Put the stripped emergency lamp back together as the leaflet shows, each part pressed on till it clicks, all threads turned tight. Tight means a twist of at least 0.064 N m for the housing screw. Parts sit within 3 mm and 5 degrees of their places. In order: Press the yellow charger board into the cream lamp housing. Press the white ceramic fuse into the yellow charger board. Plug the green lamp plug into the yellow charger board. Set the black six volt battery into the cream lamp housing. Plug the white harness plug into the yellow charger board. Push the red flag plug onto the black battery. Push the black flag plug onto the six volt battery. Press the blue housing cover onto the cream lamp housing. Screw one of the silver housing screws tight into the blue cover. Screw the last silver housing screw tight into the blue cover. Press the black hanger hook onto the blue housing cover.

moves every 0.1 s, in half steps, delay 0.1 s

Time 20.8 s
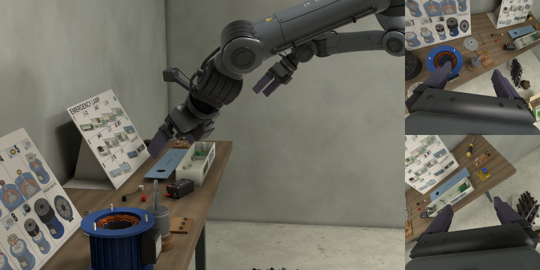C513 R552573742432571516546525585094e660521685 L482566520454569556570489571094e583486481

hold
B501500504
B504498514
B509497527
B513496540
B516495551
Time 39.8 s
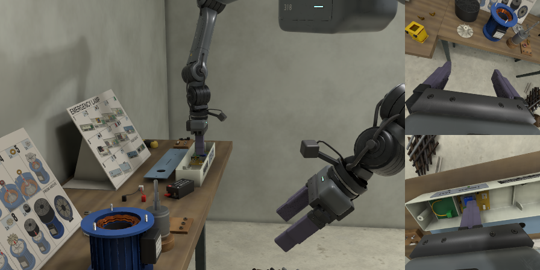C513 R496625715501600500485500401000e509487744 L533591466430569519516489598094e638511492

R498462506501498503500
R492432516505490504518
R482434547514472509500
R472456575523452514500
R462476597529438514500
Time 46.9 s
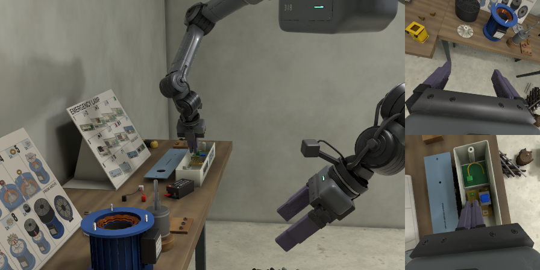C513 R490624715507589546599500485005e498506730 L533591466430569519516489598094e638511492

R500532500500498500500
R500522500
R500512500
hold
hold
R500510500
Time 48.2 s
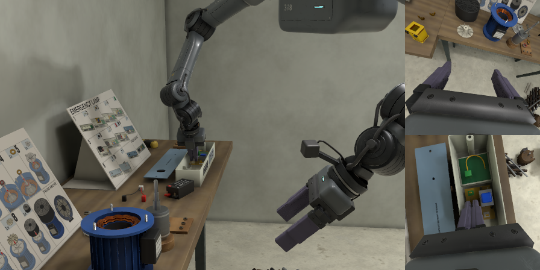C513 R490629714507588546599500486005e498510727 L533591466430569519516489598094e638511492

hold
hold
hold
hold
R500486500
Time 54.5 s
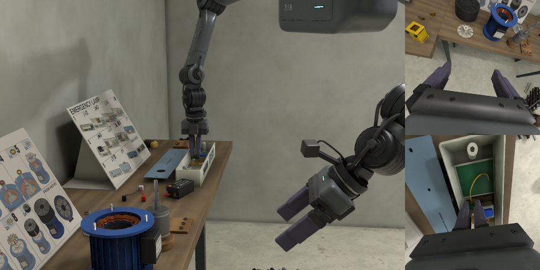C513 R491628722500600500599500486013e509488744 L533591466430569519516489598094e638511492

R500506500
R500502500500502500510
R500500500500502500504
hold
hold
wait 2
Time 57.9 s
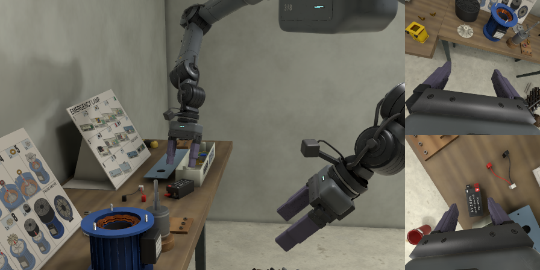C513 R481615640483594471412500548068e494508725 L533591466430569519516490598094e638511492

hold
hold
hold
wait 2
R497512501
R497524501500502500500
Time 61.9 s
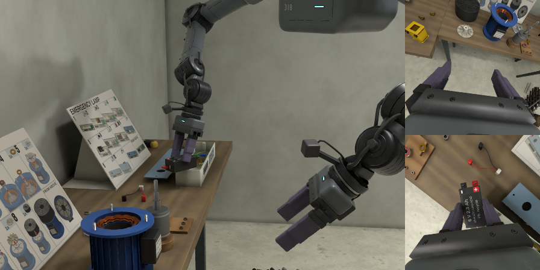C513 R481609647472594482446500584046e496505729 L533591466430569519516489598094e638511492

R503490533499568502500
R505494534500568500500
R506496532500566500500
R506496532500566500500
R507498534500568500500e492530474
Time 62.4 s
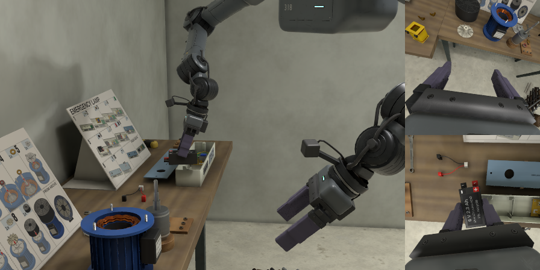C513 R482607656466594502507500600046e497510726 L533591466430569519516490598094e638511492

R505498534500568500500
R505498534500566500500
R510498533500568500500e481518464
R512498534500568500500e463494460
R508498532503566499500e449472459
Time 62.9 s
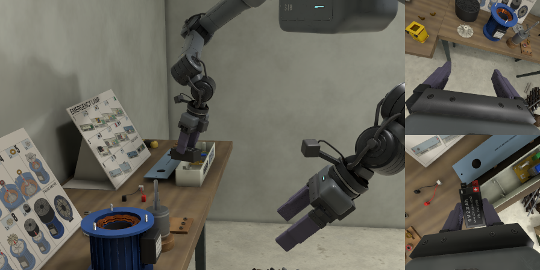C513 R484607665474594521565501576046e493515718 L533591466430569519516490598094e638511492

R510498533503568499500e449462463
R510498533502568501500e462464476
R512500534501568498500e471462486
R512500532501568498500e477464492
R509500529500566500500e483466494
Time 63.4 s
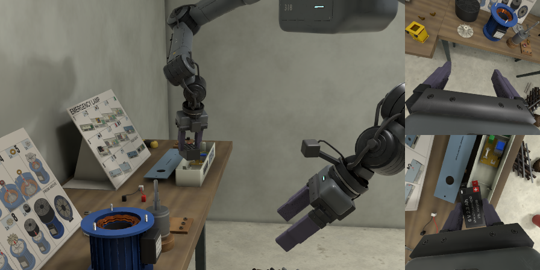C513 R487608674493594533598500522046e483505712 L533591466430569519516489598094e638511492

R510506527500560500500e487468500
R509512522500550500500e490474499
R506518513500530500500e491488490
R501522503e494502487
R501514498e497504490
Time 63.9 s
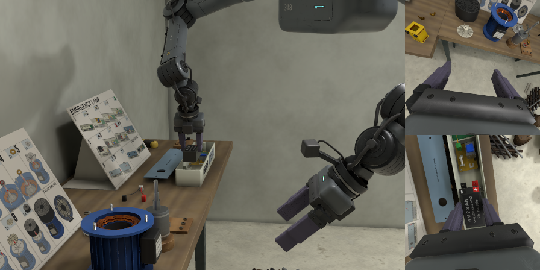C513 R489612678505594534599500485046e480500711 L533591466430569519516489598094e638511492

R500502500
hold
hold
hold
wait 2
R499512502
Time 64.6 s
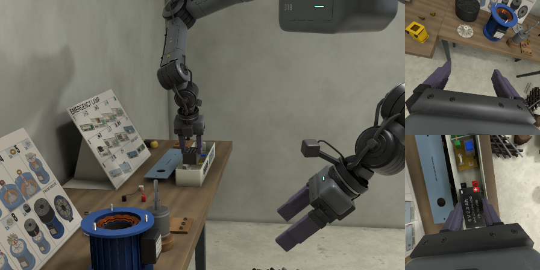C513 R489613678505594534599500486046e480500711 L533591466430569519516489598094e638511492

R499526504
R501536503503500499500
R500538500
R499532497
R499522496
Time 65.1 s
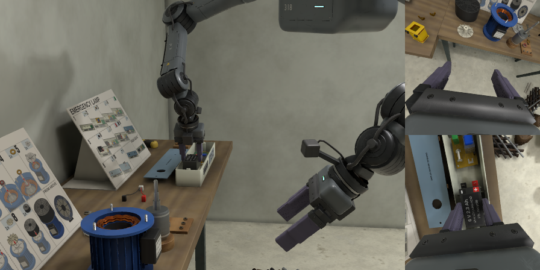C513 R489621679505594535599500486046e481505707 L533591466430569519516490598094e638511492

R499516497
R498516499
R500514500
R500510500
hold
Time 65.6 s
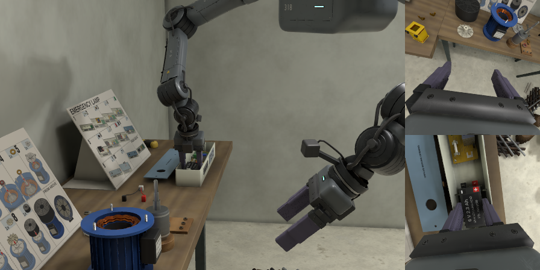C513 R489627678505594535599500486046e481508705 L533591466430569519516489598094e638511492

hold
R500502500500500500510
R500502500500500500506
hold
hold
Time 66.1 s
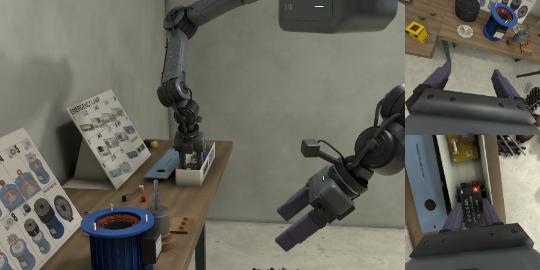C513 R489627678505594534599500486046e481508706 L533591466430569519516489598094e638511492

hold
hold
hold
hold
R500488500
R498472499
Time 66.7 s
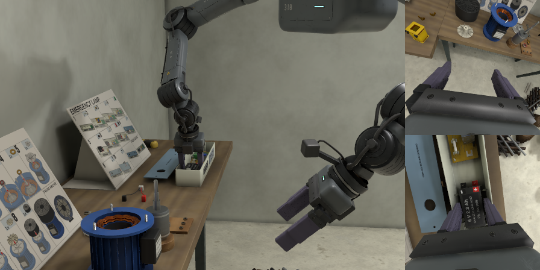C513 R489626678505594534599500486052e481508706 L533591466430569519516489598094e638511492

R492450497
R484434490500500500478
R455442470497498501500
R427464449496498501500e476478471
R410482437494498500500e472486452
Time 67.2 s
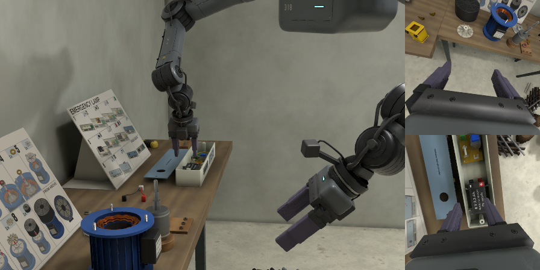C513 R480613672505595532599500486052e478501706 L533591466430569519516489598094e638511492

R406492436494496500500
R406496436493496502500
R408500436495496502500
R418510444495498502500
R435522456496498501500
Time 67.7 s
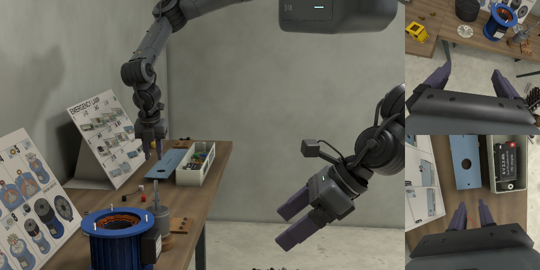C513 R455612655503596527599500489030e473501690 L533591466430569519516490598094e638511492

R460542476497498501500
R483554488
R497548497e505524472
R500534500e504514482
R498516499
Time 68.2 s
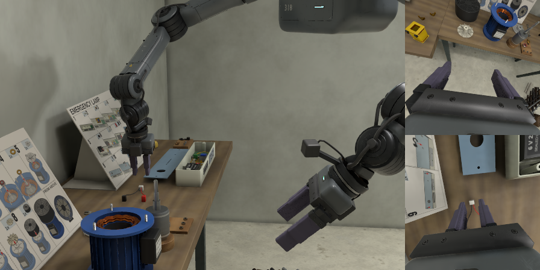C513 R449624651503596526600500490030e474507680 L533591466430569519516490598094e638511492

hold
hold
hold
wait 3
R497514501
R497528501
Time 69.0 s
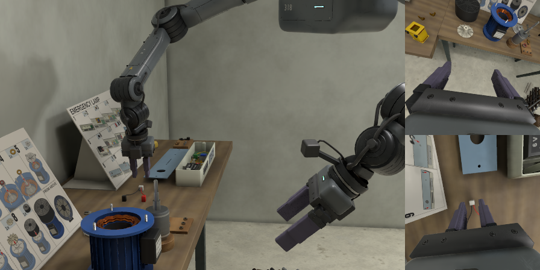C513 R449624651502596526600500490030e474508679 L533591466430569519516489598094e638511492

R498536499
R496536499500502500500
R498532499
R498526499
R500514500
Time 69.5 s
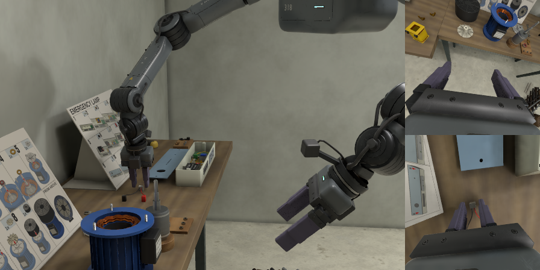C513 R448634651503596526599500489030e476514674 L533591466430569519516490598094e638511492

hold
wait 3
R500500500500500500470
hold
hold
hold
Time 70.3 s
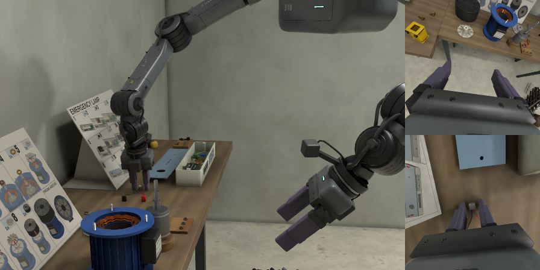C513 R448635651503596526599500489026e477514674 L533591466430569519516489598094e638511492

hold
hold
hold
hold
R500488500
R499472497
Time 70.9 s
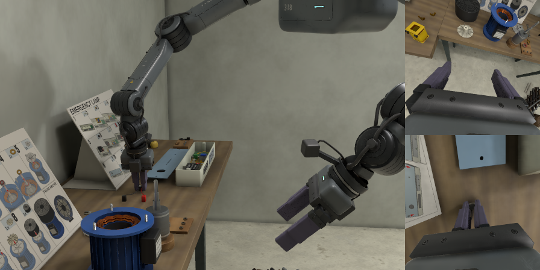C513 R449634651503596526599500489014e476514674 L533591466430569519516489598094e638511492

R496458486
R498450470
R495440454
R494434449
R493424458e484456492
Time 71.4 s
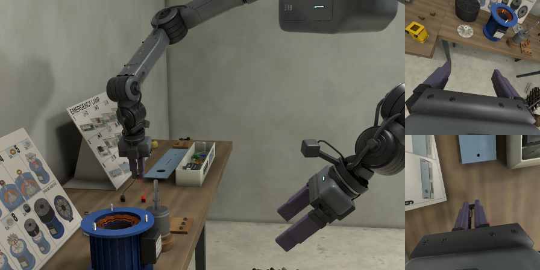C513 R447619642503597526599500489014e473507674 L533591466430569519516489598094e638511492

R499418472
R503414491500500500500e483444519
R512420508e482432528
R532444536e488436547
R551470560501502498500e497450563
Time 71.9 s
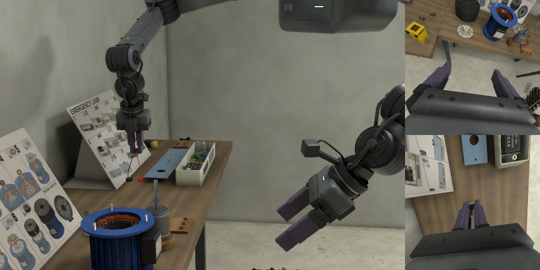C513 R450598641502597526599501490014e468491681 L533591466430569519516489598094e638511492

R563488575e507470572
R562498577e515482579
R563502575501502498500
R563500575
R562500577500502500500
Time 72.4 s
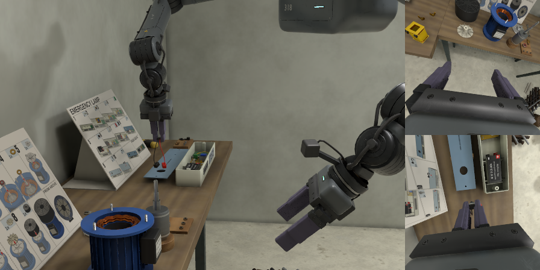C513 R467597662503596526599500488014e472486702 L533591466430569519516489598094e638511492

R562500577
R564502577500502500500
R563502575
R559500573501502498500
R554500565
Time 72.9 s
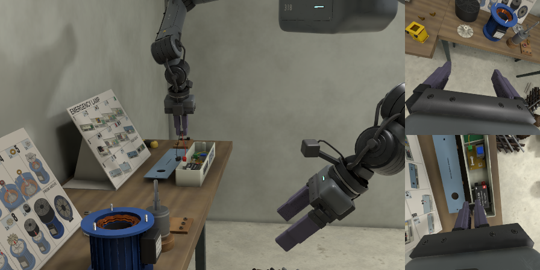C513 R484597683504597526599500486014e484485723 L533591466430569519516489598094e638511492

R539502547500502500500
R524504529
R511502512
R503500503
hold
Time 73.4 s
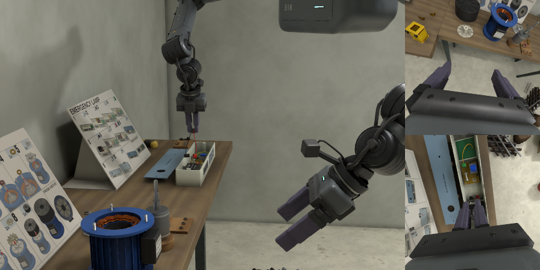C513 R490597691504597526599500485014e490484730 L533591466430569519516489598094e638511492

hold
hold
hold
hold
hold
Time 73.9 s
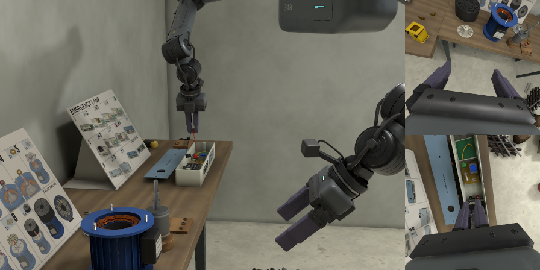C513 R490597691504597526599500485014e490484730 L533591466430569519516489598094e638511492

hold
R500514500
R501530503
R503544516
R504550531
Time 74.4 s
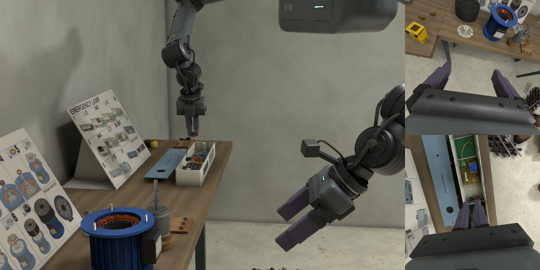C513 R491603692504596526599500485014e489486729 L533591466430569519516490598094e638511492

R509550541
R512548546
R515546548
R520544547
R520534534e519514513
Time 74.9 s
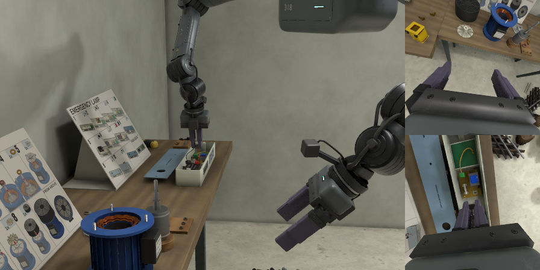C513 R494616704504596526599500485014e493490732 L533591466430569519516489598094e638511492

R517524523e519514513
R509512511e512508508
hold
hold
hold
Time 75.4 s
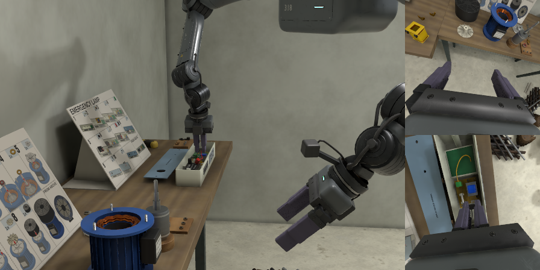C513 R496620707504597526599500485014e496491734 L533591466430569519516489598094e638511492

hold
hold
hold
hold
hold
